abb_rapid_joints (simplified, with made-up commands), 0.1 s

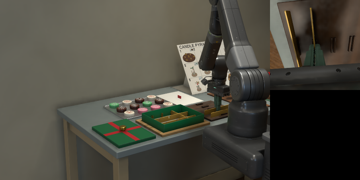R joints 15 50 99 0 31 68, 472 -175 32, 0 0 -100, 99 12 0, 2. Torso joints 536. Base. Camera -1036 982 685, 87 -41 -29, -43 -90 -1
MoveAbsJ [14.7,50.2,98.5,0.3,31.3,68.0], v10, fine, tool0;
g_MoveTo 1.6;
Set_torso [535.8];
Set_base [0.0,0.0,0.0];

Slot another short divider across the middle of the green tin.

MoveAbsJ [14.6,49.6,98.6,0.3,31.8,68.0], v30, fine, tool0;
g_MoveTo 0.0;
Set_base [-0.2,-0.1,0.0];
